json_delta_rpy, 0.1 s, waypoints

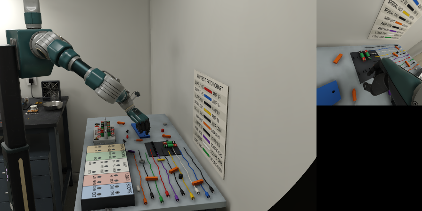R 475 -284 69, 19 7 -98, 24 -97 -2, 11, tips 15 29 125, 15 65 126, 7 43 74, -10 40 66, -22 40 59. Base. Camera -447 -1554 627, 61 75 -26, 78 -63 -1

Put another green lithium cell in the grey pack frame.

{"arm": {"position": {"x": 6.7, "y": -16.0, "z": -2.3}, "rotation": {"roll": 0.0, "pitch": -0.1, "yaw": -5.4}, "thumb": {"thumb_x": 0.2, "thumb_y": 0.1, "thumb_z": 0.0}, "index": {"index_x": -0.1, "index_y": -1.0, "index_z": -0.1}, "middle": {"middle_x": -0.1, "middle_y": -0.3, "middle_z": -0.4}, "ring": {"ring_x": 0.0, "ring_y": 0.0, "ring_z": 0.1}, "little": {"little_x": 0.3, "little_y": -0.1, "little_z": -0.6}}, "base": {"forward": -0.1, "left": 1.0, "turn_left": 0.0}}
